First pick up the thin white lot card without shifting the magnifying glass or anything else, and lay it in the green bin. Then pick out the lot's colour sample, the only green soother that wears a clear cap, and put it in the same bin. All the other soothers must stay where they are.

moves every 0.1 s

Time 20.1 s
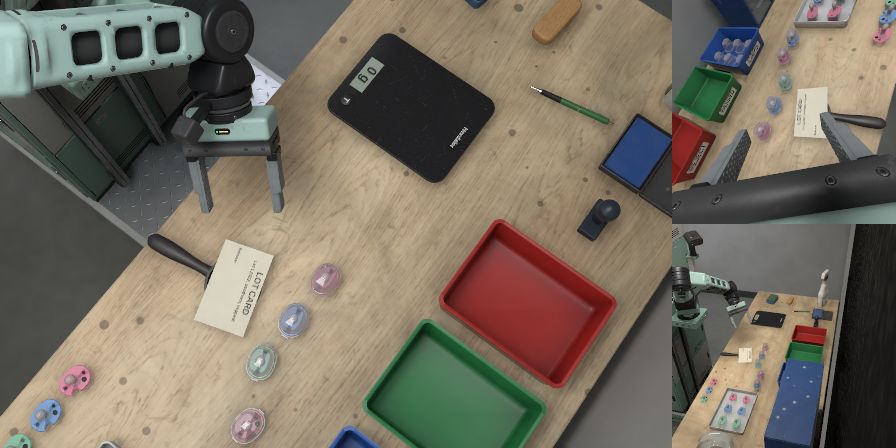C575 R472735315507571430402517507085e401647326

R487549492511514508500e523530472
R488547492511514508500e520532473
R490544492510513507500e519532476
R492535494508511506500e513526482
R494525496506508504500e509520487
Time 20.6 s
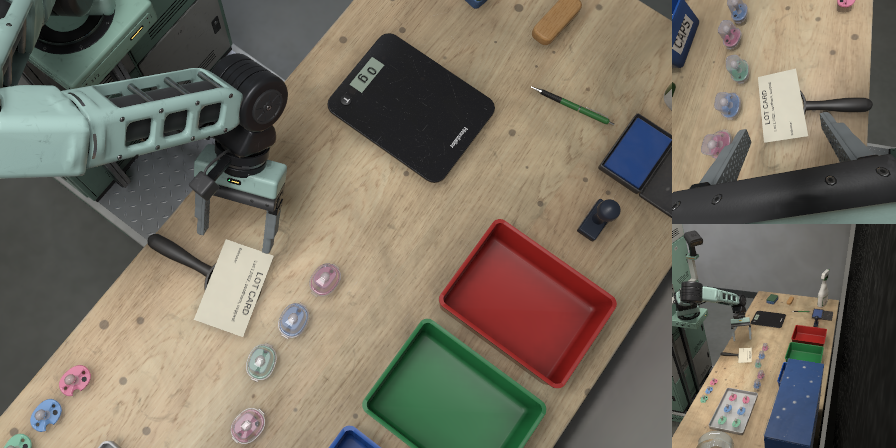C575 R467756311484581443404502530085e411661314

R497514498503505503500
R498506500502502501500
hold
hold
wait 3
R500498502
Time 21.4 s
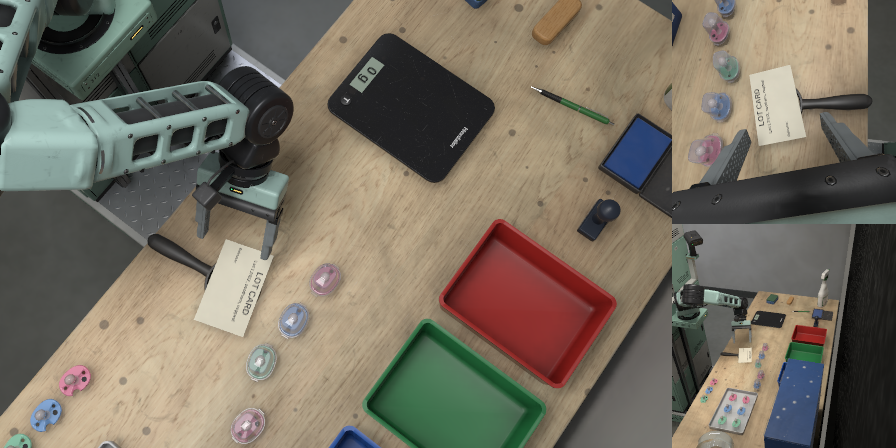C575 R466759310481582446405500532085e412664312

R500497502
hold
hold
hold
R503506499
R505513497499500500500
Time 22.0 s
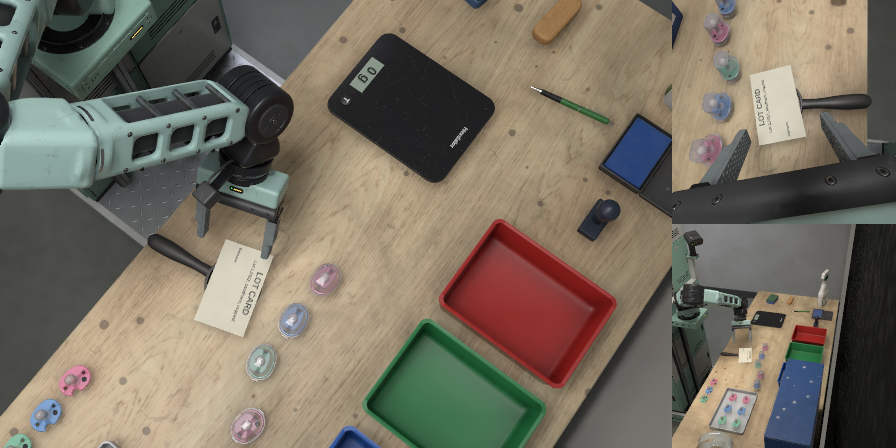C575 R466759310481582446405500532085e412664312

R506520496
R505523496
R503522498
R501520500e507518492
R500515501e504515493
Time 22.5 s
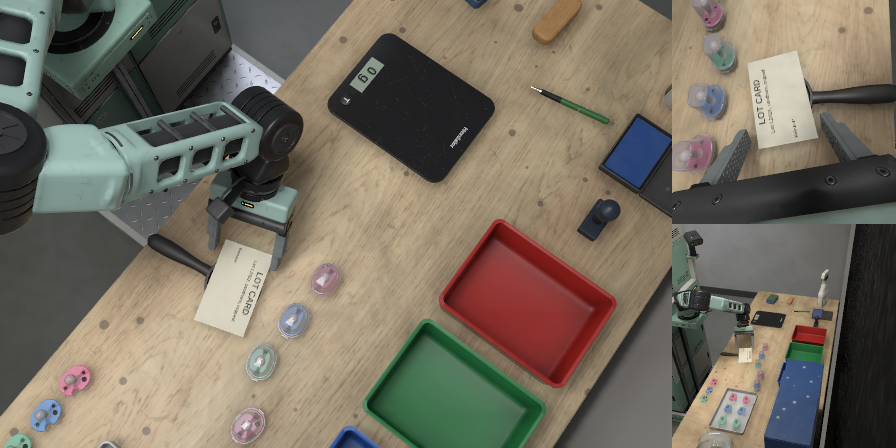C575 R469768308481582446405500532085e418672308

R500512501
R500506501
hold
hold
R500499501500500500494
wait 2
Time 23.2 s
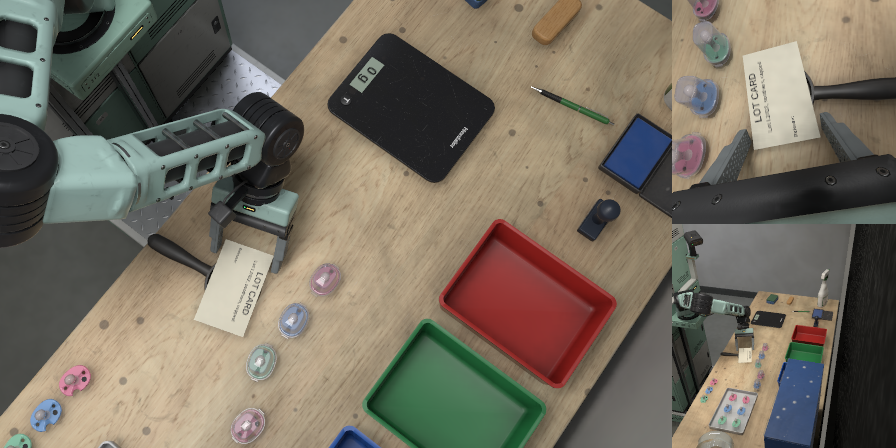C575 R469773308481582446405500532085e419676306

hold
hold
hold
hold
hold
R499499501500500500497
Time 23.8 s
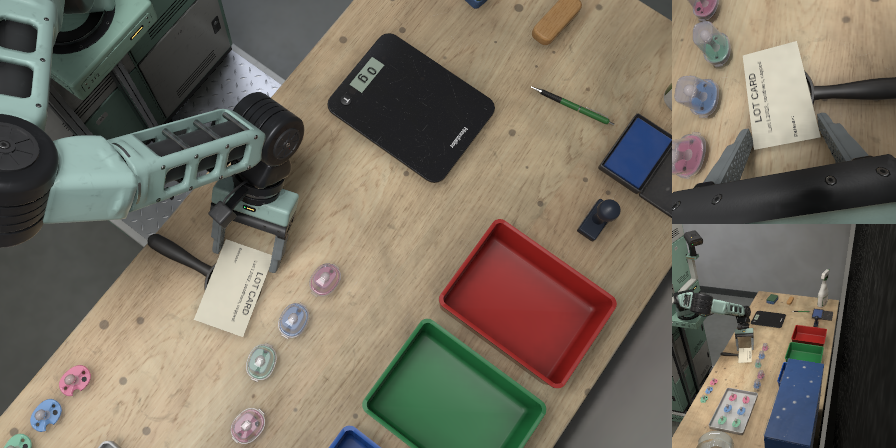C575 R469773308481582446405500532076e419676306

hold
hold
hold
R500490501
R501479501500499500500
R503467500500495500500
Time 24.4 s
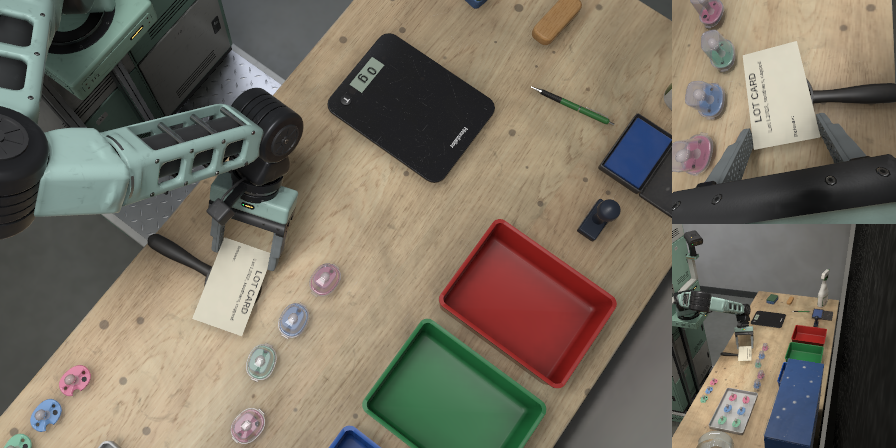C575 R469768308482582446405500531076e418673308

R507462497500490500500e481473513
R517461488501486500500e482477512
R528466479501485500500e487485508
R535476473501484500500e496495503
R536486473500485500500e502504498
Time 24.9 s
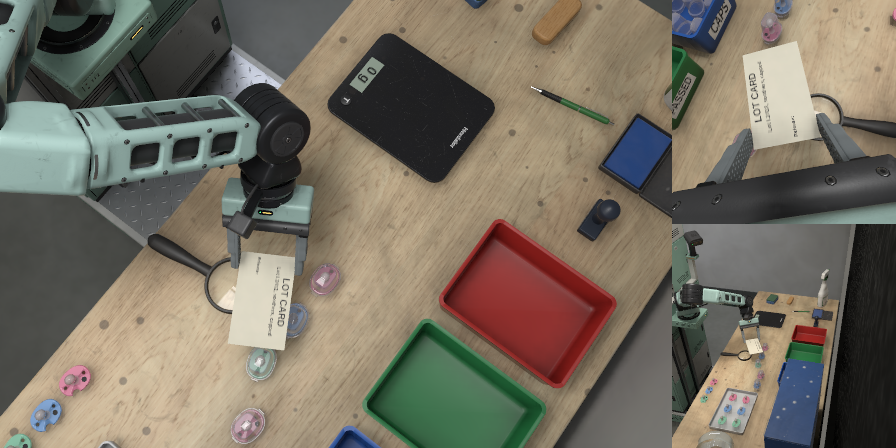C575 R480753300495583444400499508076e411663312

R529493478500489500500
R521496485500492500500
R510498493
hold
R500499501
hold
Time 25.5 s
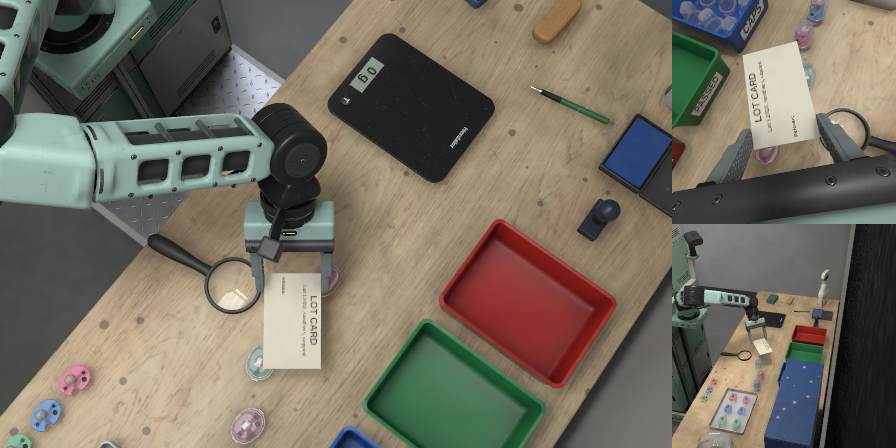C575 R487752294500583444400499499076e413666311

hold
R508499496500495500500
R516498489500491500500
R525498482500486500500
R531497478501483500500
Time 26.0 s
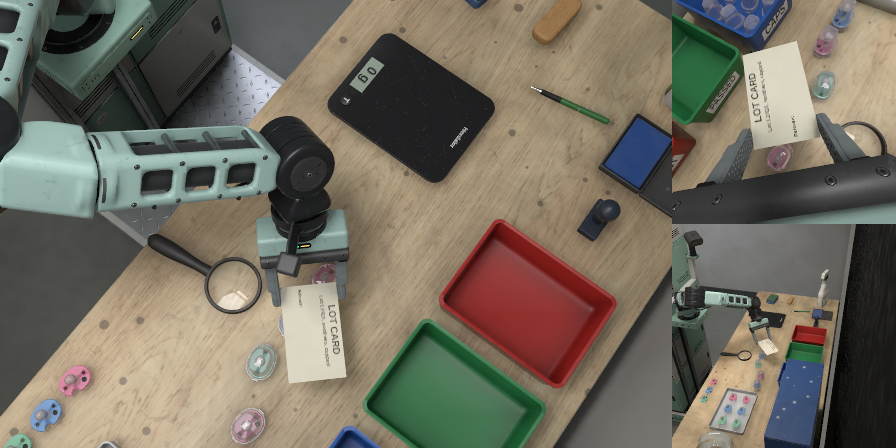C575 R495752289507583445401499485076e413667310

R534498476501480500500e502516491
R535497475501480500500e503518491
R534497476500480500500e505518491
R535497476500480500500
R535497476501480500500
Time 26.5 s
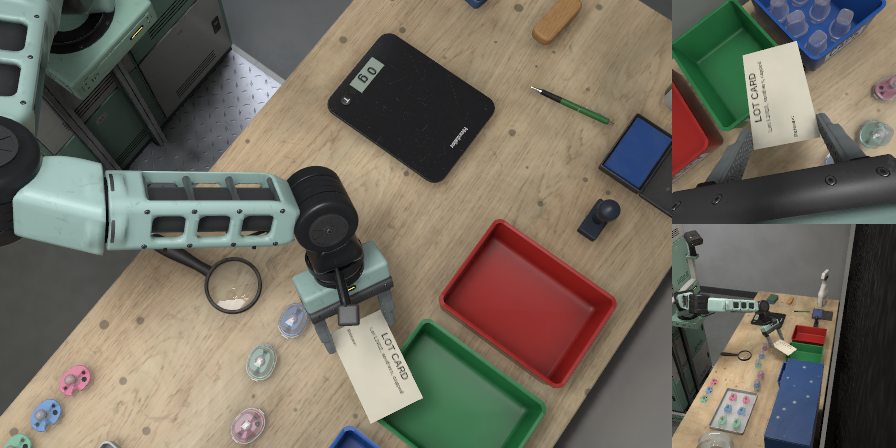C575 R510751278522584451410498456076e416675306

R534497476501480500500
R534497477501480499500
R535498477501480499500
R534499477501480500500
R533502478501481500500
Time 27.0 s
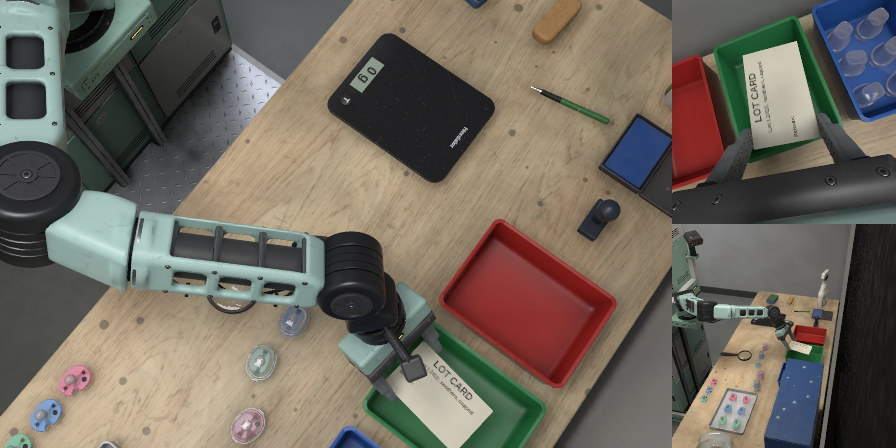C575 R529751265537586465432499427076e423685303

R526512483500486499500
R518524488500492499500
R510533495
R503536498499499500500e506525496
R500532501
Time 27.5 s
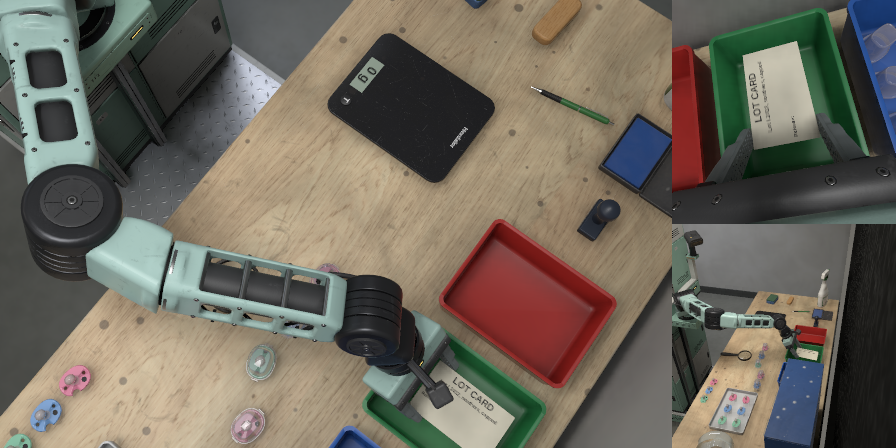C575 R536765260541586469440500420076e431698302

R499525501
R500518501
R500514502
R500508501
hold
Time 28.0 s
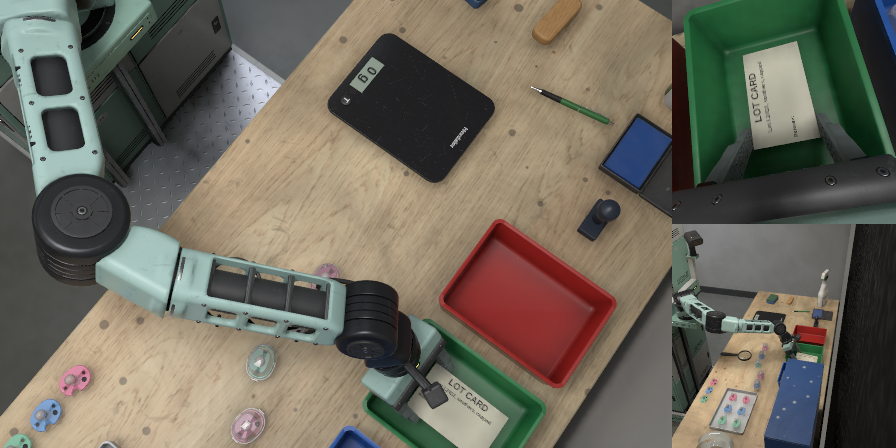C575 R536773260541586469440500420076e431703301

hold
hold
R499498502500500500511
hold
hold
hold
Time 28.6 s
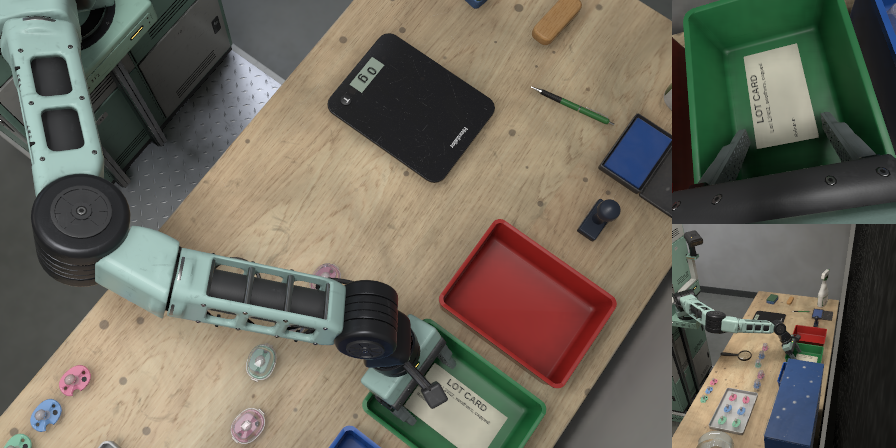C575 R536772260541586469440500420087e431703301

hold
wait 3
R500490501
R500479501
R500466501
R498459501500499500496
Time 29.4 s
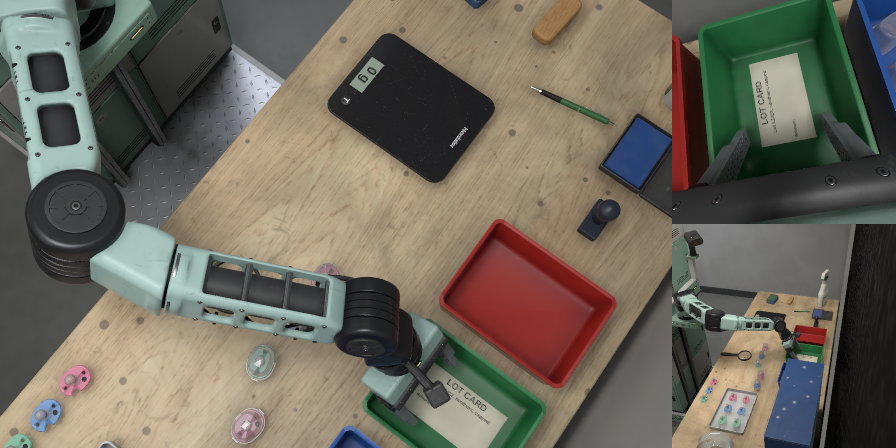C575 R536766260541586469440500420087e430700301

R491455503
R481456505500498499478
R466469507499497499500
R453485508499497499467
R446498510500497499500e442490498
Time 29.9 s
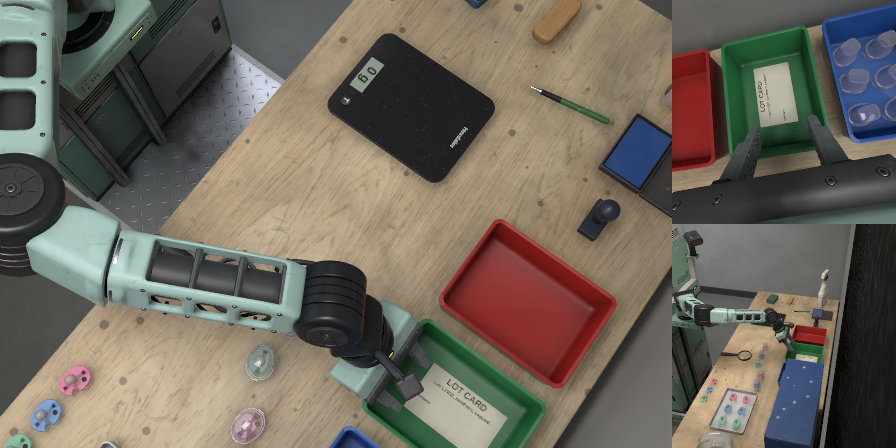C575 R526750262543585469443500418056e416688301

R444500511500497499500e440495500
R444501511500496499500
R444503511499496499500
R444506511499497499500
R446509511500497499500
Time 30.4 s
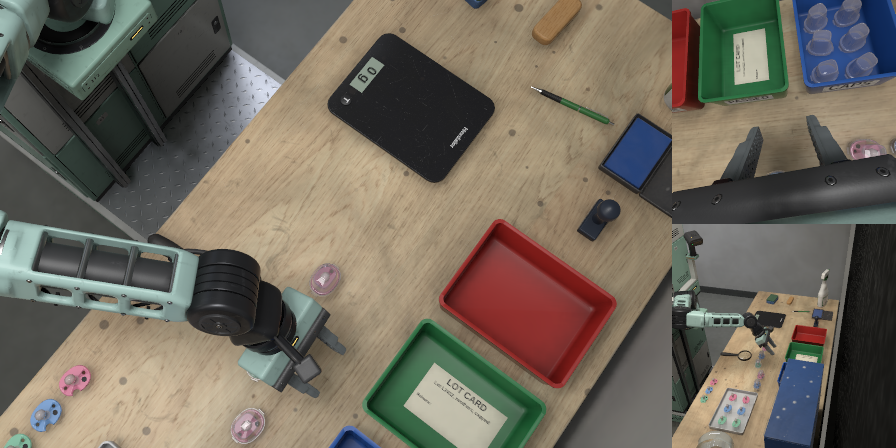C575 R497751266547583471447500415054e388685303

R451510510500497499500
R460511508
R471509507500498500500
R480507505e480506506
R490503503
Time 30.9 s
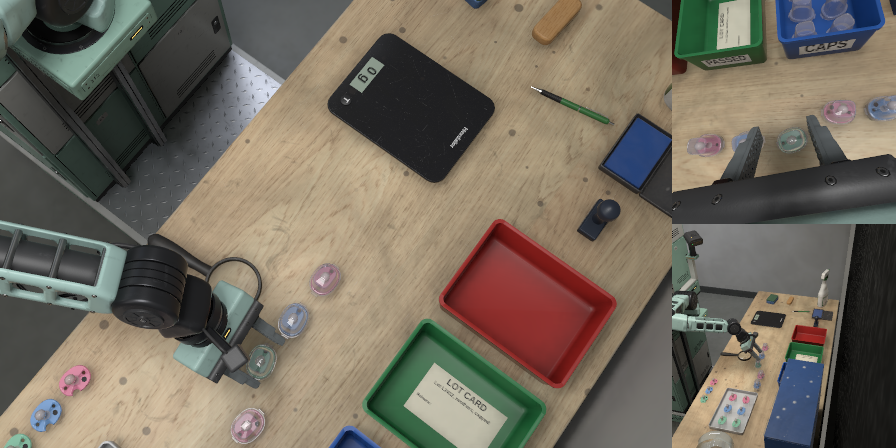C575 R478756269549583472451500413054e370687308

hold
R500499501
hold
hold
R500508501
R500518501
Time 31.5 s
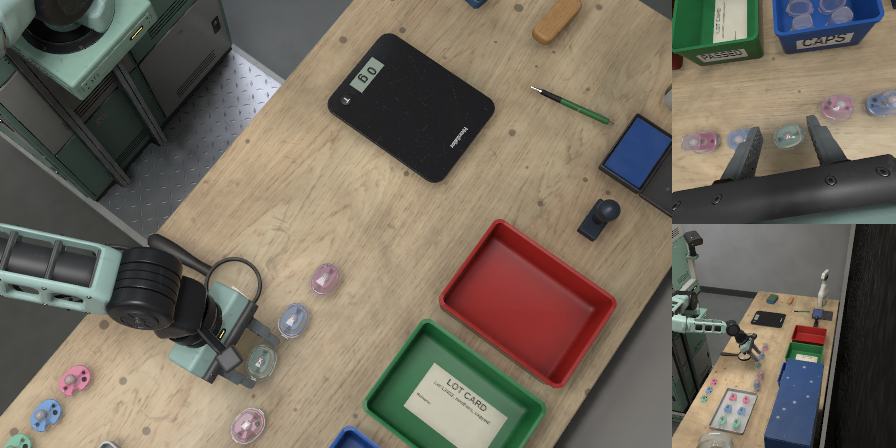C575 R477757269548583473451500413054e369688308

R501526502500499500500
R501526502
R500523502
R500517501
R500509501
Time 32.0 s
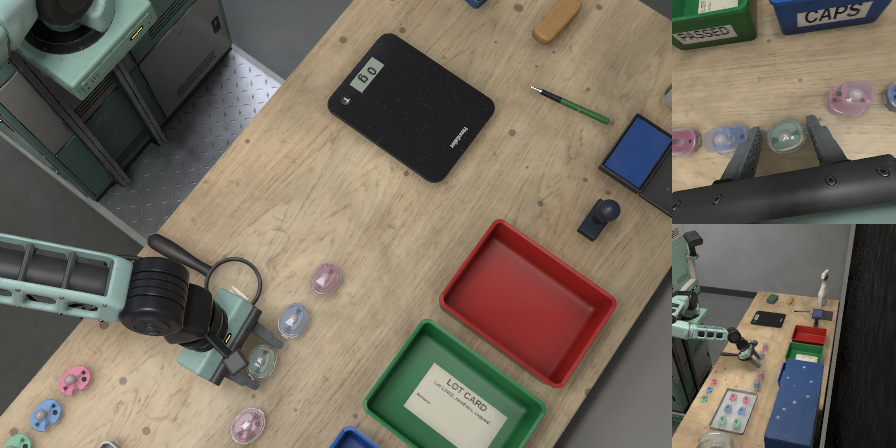C575 R478770269549583473452500413054e370694306

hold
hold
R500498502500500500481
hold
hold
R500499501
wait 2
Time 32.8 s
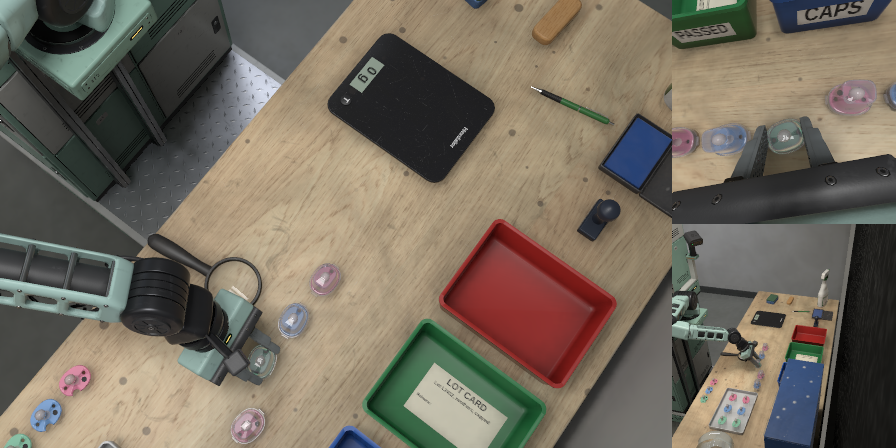C575 R478770269549583473451500413039e370695306

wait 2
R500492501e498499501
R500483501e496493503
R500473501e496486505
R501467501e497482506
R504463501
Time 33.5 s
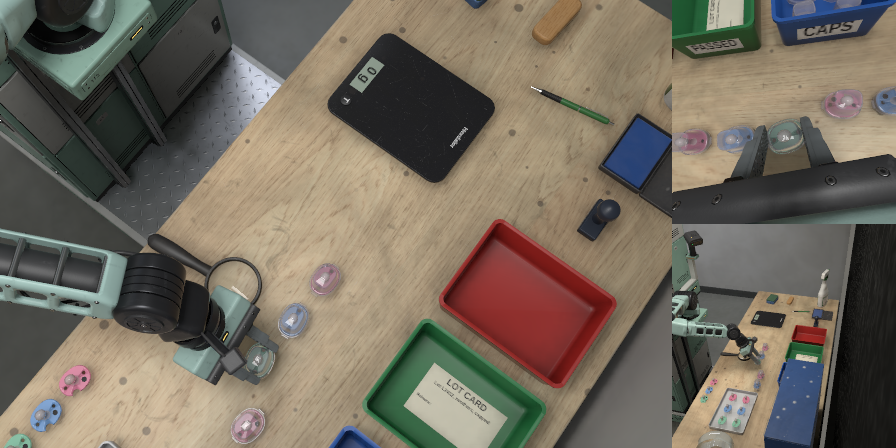C575 R477763269549583473451500413039e369690307

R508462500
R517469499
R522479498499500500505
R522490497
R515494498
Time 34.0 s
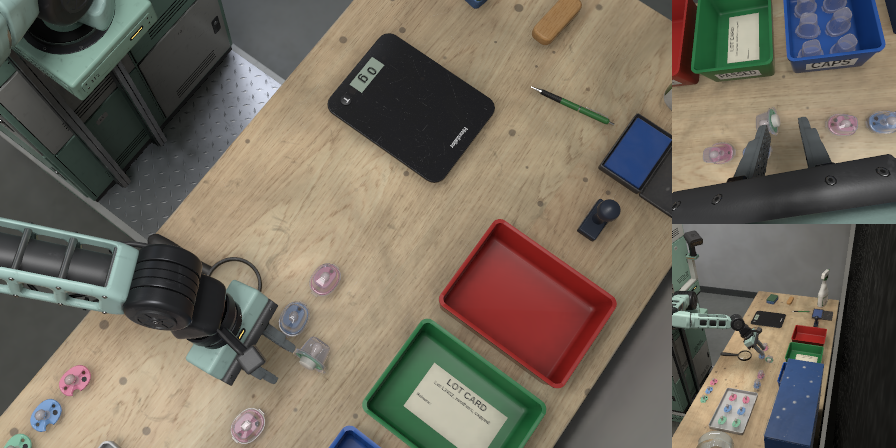C575 R485749268549583473451500413035e376684307

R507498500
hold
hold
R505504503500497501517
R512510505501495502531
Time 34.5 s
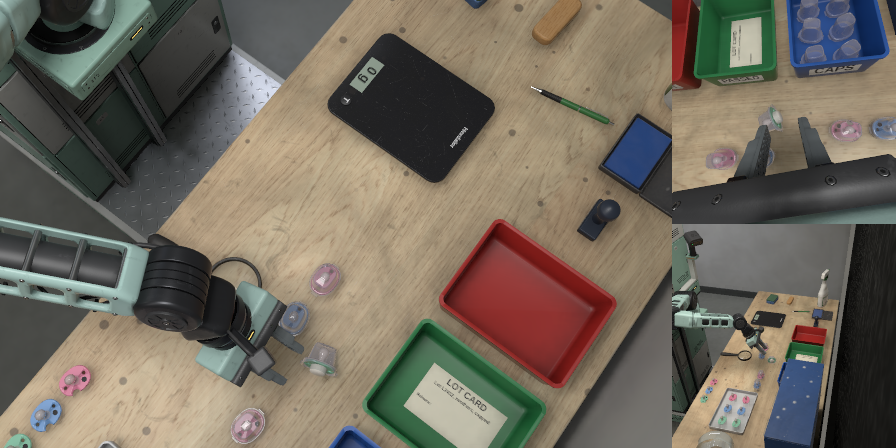C575 R487749268549583473452499412035e378684306

R519517507502492503500
R521520508502490503500
R521523507501490503500
R518524506501492503500
R511525504501495502500
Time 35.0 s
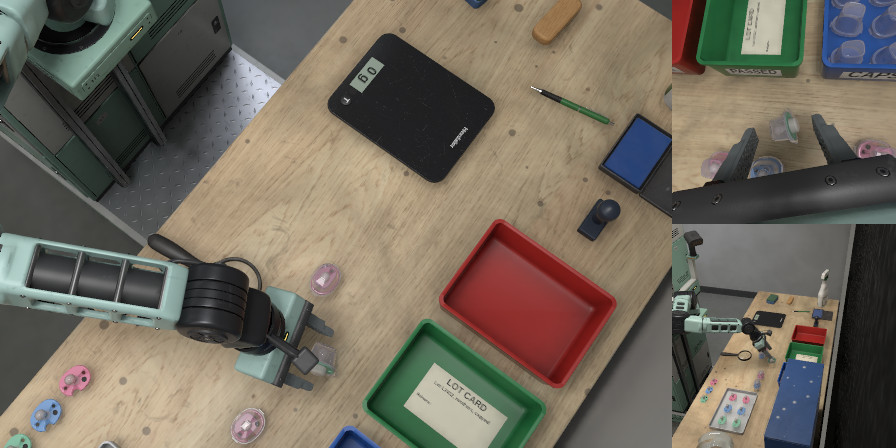C575 R497760271548586482466500406066e388692301

R505525503
R500523502
R500520502
R499517501
R500513501
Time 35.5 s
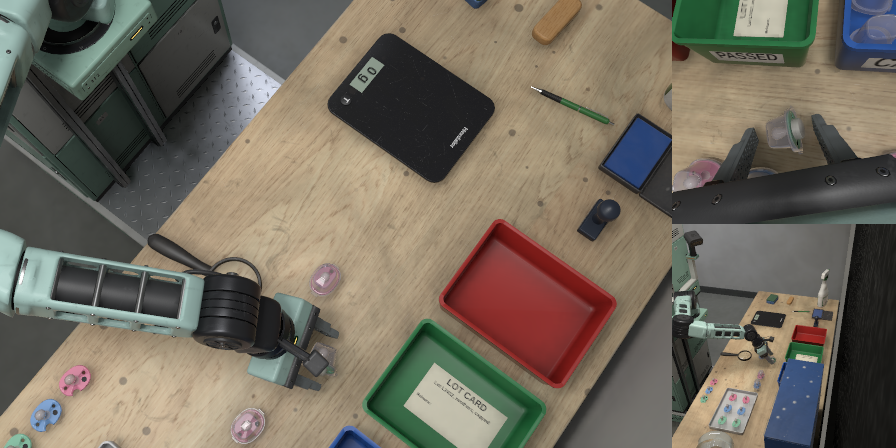C575 R498771271547587484468500405066e390698300

hold
R500502502
hold
R500499502499500500483
hold
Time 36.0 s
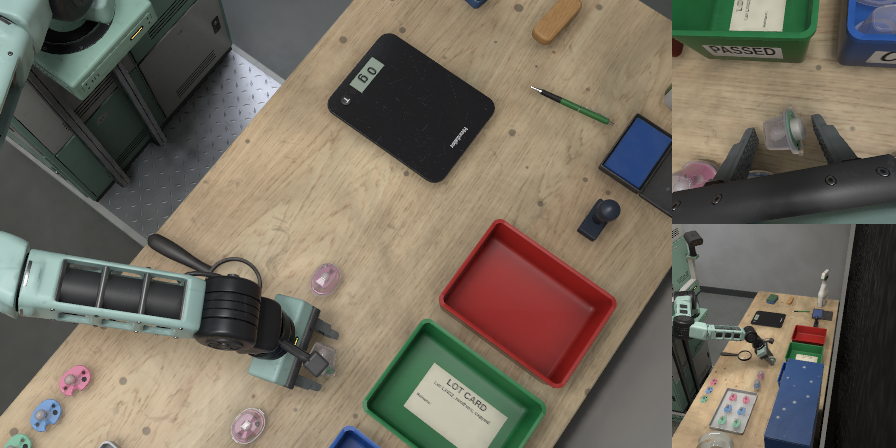C575 R498773271547587484467500405066e390699299

hold
hold
hold
hold
R500498501500500500479
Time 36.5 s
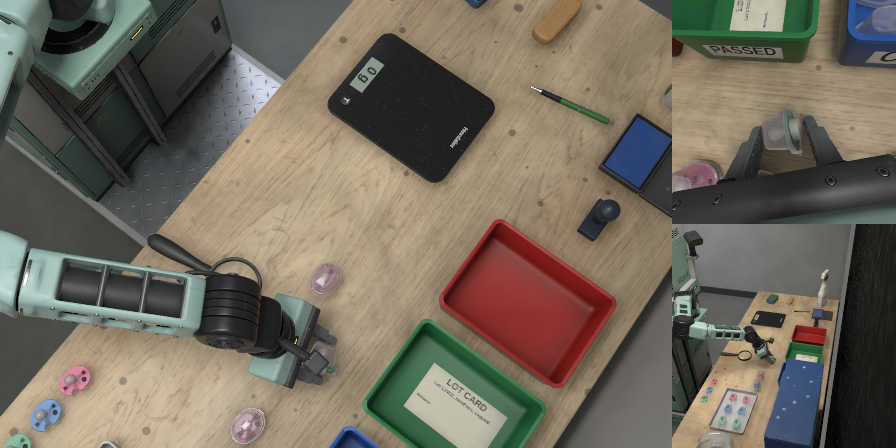C575 R498773271547587483467500405049e390698299

hold
hold
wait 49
R500492501e499501500
R500483501
R499474501
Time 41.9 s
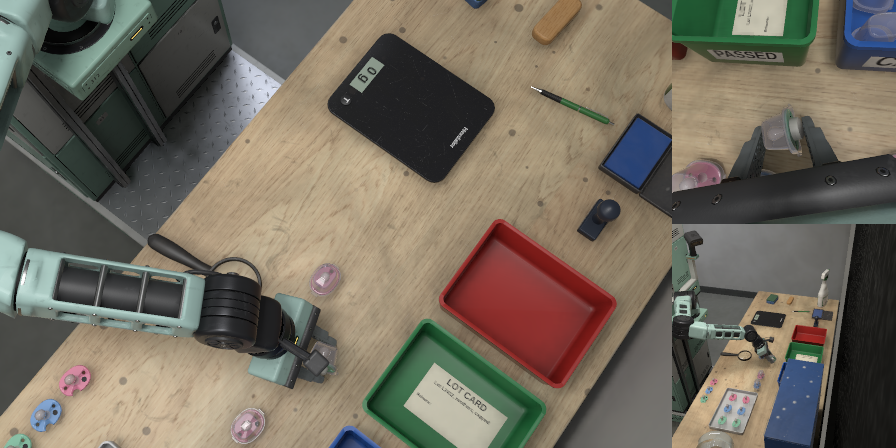C575 R498772271547587484467500405043e390698300

R500467501
R503462500
R508462499
R516470497
R522479495
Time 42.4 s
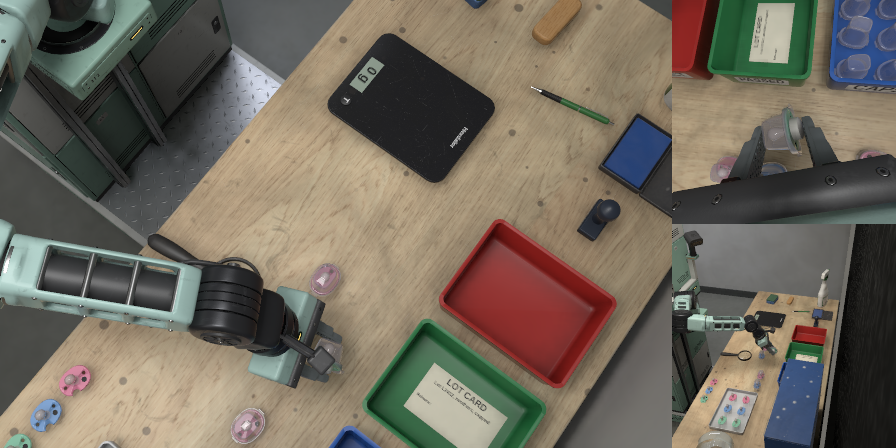C575 R501755270547587484467500405043e392690301

R521489495
R516494496
R508498499
hold
hold
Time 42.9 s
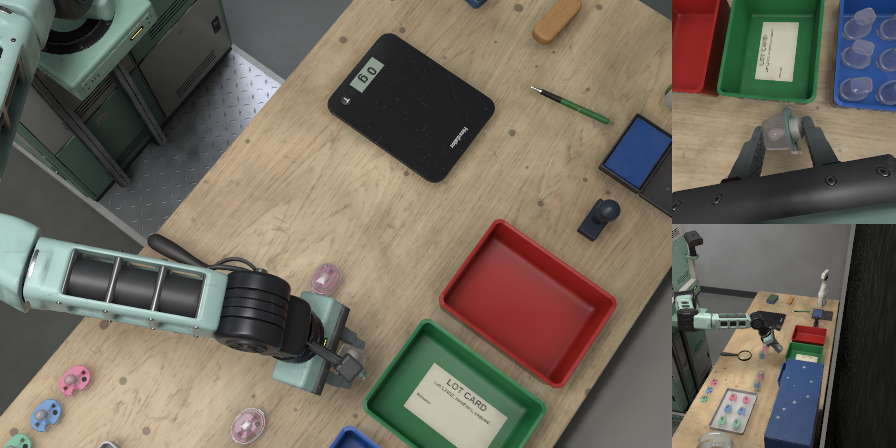C575 R507752268547587484467500405043e398690300

R500498501
hold
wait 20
R509498498500503500500
R519498495500506500500
R533497490500509500500
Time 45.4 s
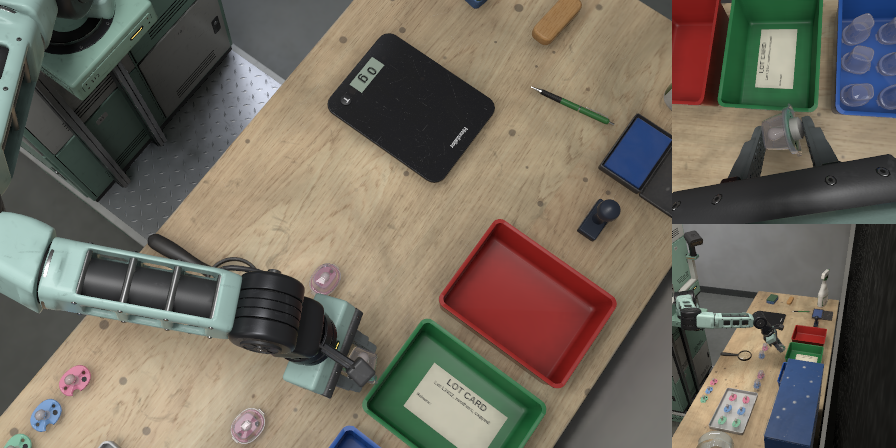C575 R512752267546587482463500407043e402690300

R542497487500512500500
R550496484500514500500
R552498484499515500500e562508506
R545507486499513500500
R535518489499509500500
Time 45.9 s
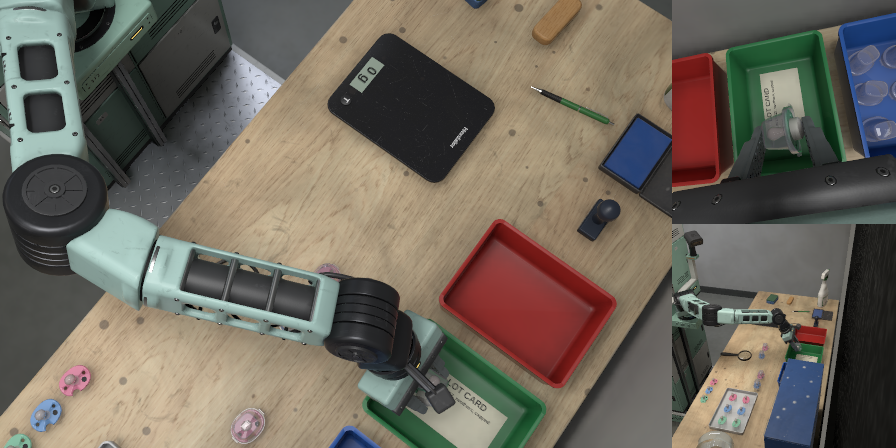C575 R535753259541587473444500417043e429693302

R520529493499505500500
R509534498
R501533500
R499526502
R499520502
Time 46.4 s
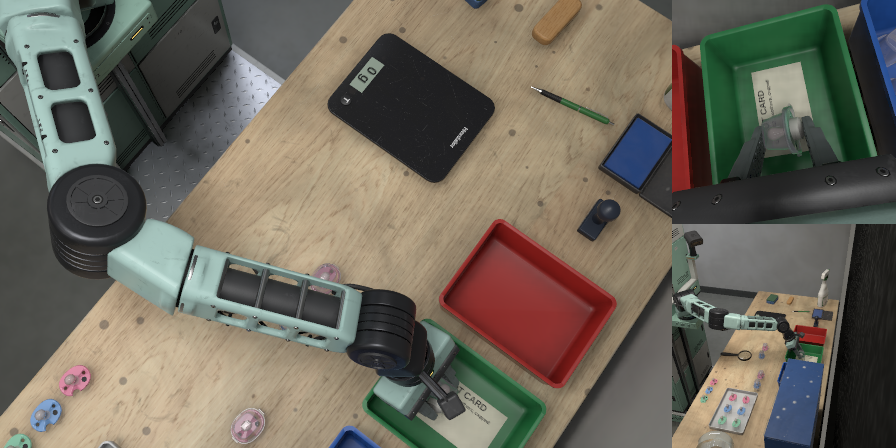C575 R539768258540587471441500419043e436701303

R499515501
R500508501
R500502501
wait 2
R499498501500500500522
hold
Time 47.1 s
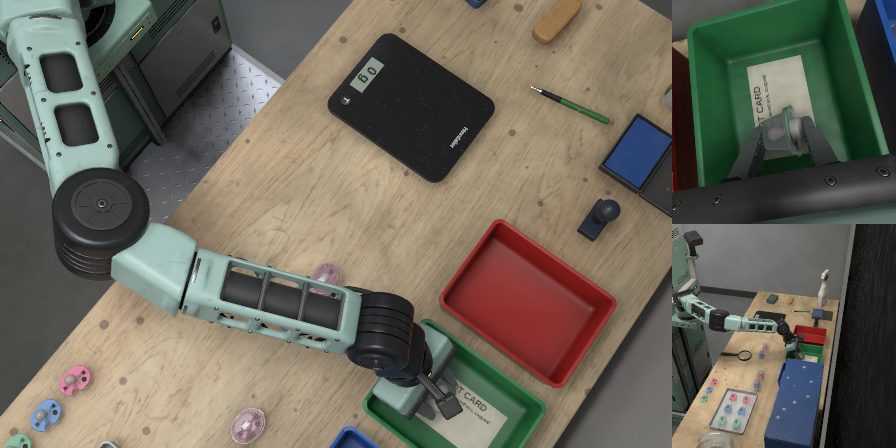C575 R539771258540587471441500419043e436703303

hold
hold
hold
hold
R500494501
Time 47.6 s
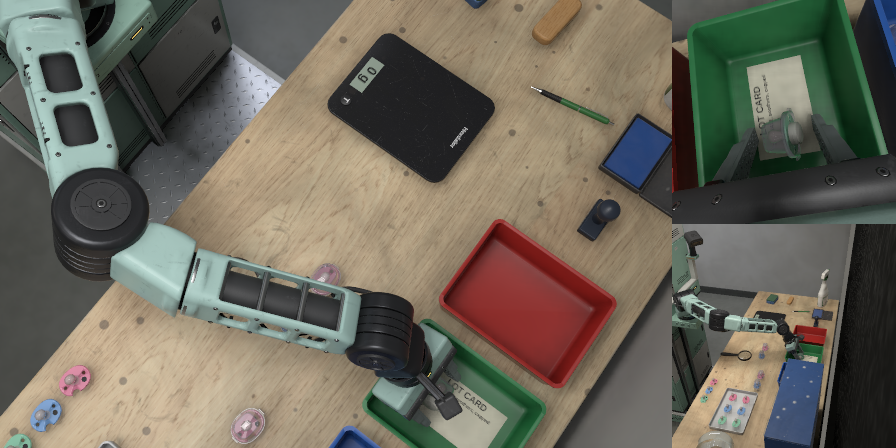C575 R539771258540587471441500419065e436703303

R500486501
R500474501
R500464502
R497457504
R492455508
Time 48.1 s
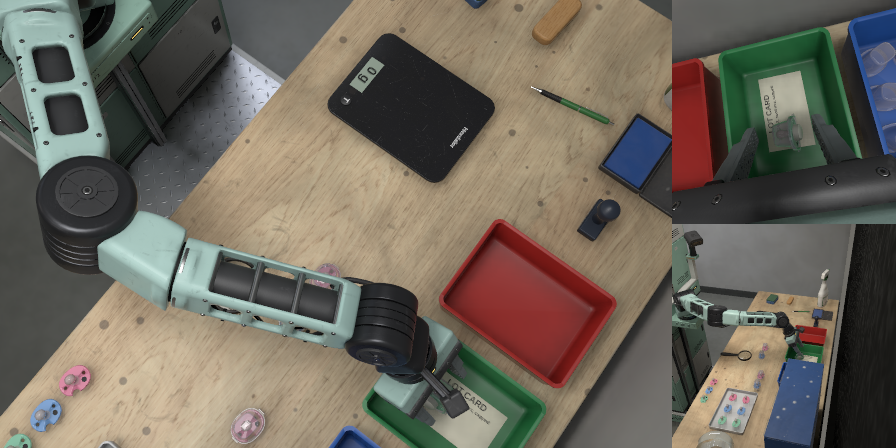C575 R538759258540587471441500419065e435696304

R482458514
R473463521
R467470525e460472500
R467476525500500500500
R473482521
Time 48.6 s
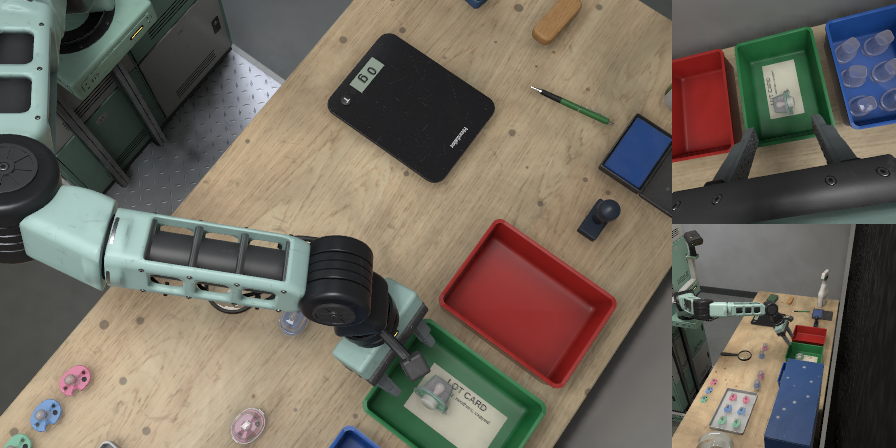C575 R525741268540587470441500419065e420682304

R481487516
R489492511
R495496505
hold
R499499501
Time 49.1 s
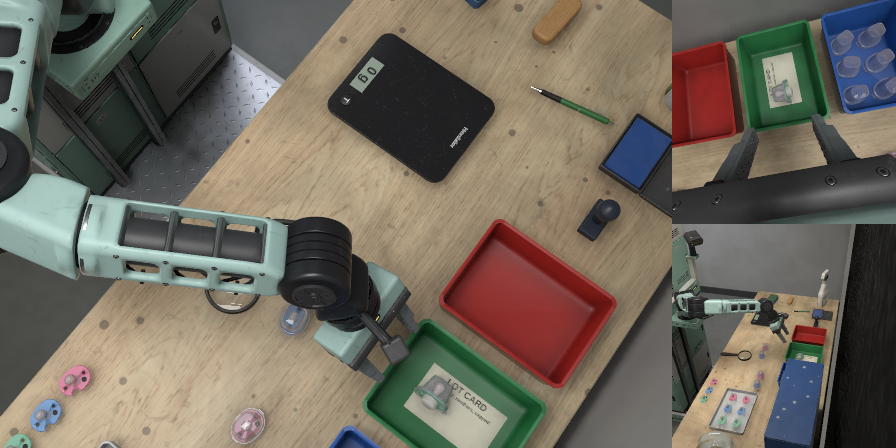C575 R521739271540587471441500419065e414678305

hold
hold
hold
hold
hold
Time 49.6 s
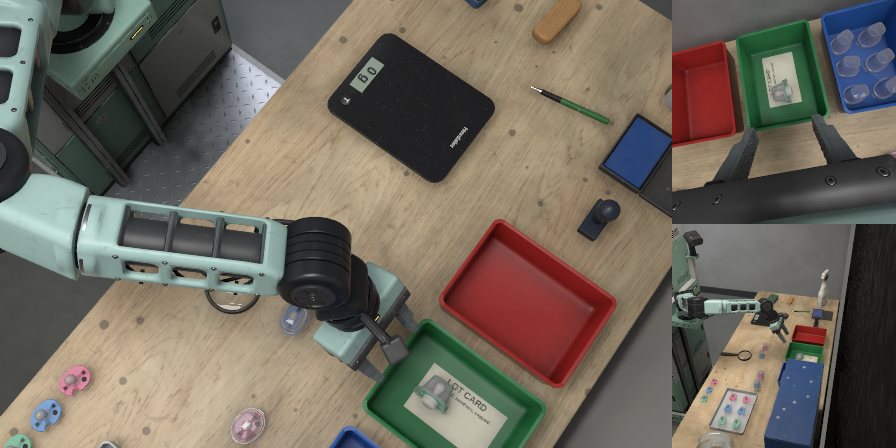C575 R520739271540587471441500419065e414678305

hold
hold
hold
hold
hold
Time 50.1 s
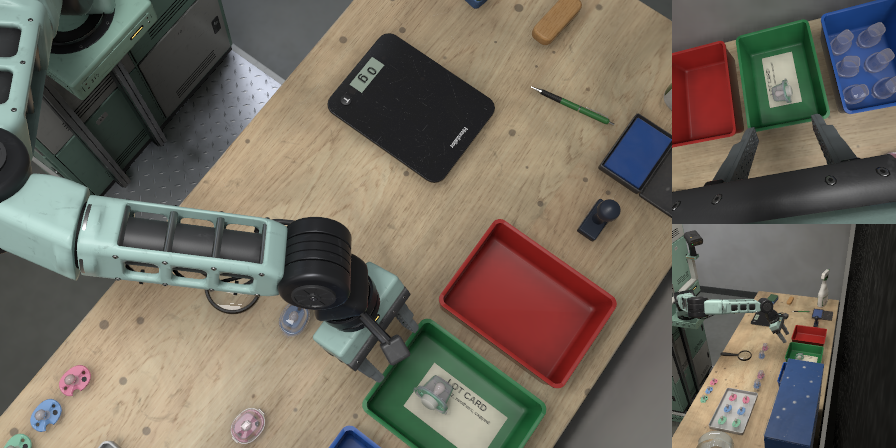C575 R520739271540587471441500419065e414678305

done
